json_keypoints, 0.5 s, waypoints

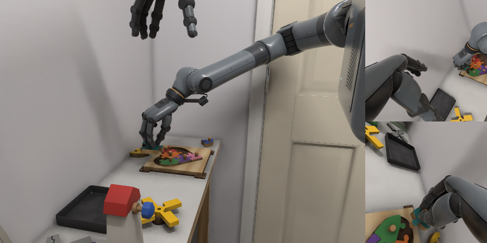R 594 -180 90, 17 -2 -98, 52 85 7, 2, tips 17 38 123, 24 57 124, 6 57 124, -14 43 57. L 450 -2 403, 0 0 -100, -96 26 0, 96, tips 17 13 122, 29 -106 123, 6 -107 125, -18 -107 121. Base. Camera 181 509 376, 41 -87 -27, -91 -42 1
{"right": {"points": [572.7, -177.6, 207.7, 587.8, -189.4, 88.7, 599.3, -170.5, 90.4], "thumb": [17.1, 38.0, 123.4], "index": [24.4, 56.6, 123.8], "middle": [5.6, 56.8, 124.3], "ring": [-13.6, 42.9, 56.8]}, "left": {"points": [449.8, -2.0, 522.5, 394.1, 13.0, 402.4, 506.0, -17.4, 402.6], "thumb": [16.8, 12.7, 121.9], "index": [29.1, -106.0, 123.5], "middle": [5.6, -106.9, 124.6], "ring": [-18.0, -107.0, 121.0]}, "base": [0.0, 0.0, 0.000]}

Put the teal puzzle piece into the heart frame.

{"right": {"points": [558.2, -220.5, 210.4, 577.2, -234.8, 92.3, 574.3, -215.0, 91.2], "thumb": [17.0, 44.8, 121.2], "index": [24.4, 54.2, 123.0], "middle": [5.6, 52.0, 122.2], "ring": [-13.4, 42.2, 57.3]}, "left": {"points": [449.9, -2.0, 522.5, 394.1, 13.0, 402.4, 506.0, -17.6, 402.7]}}
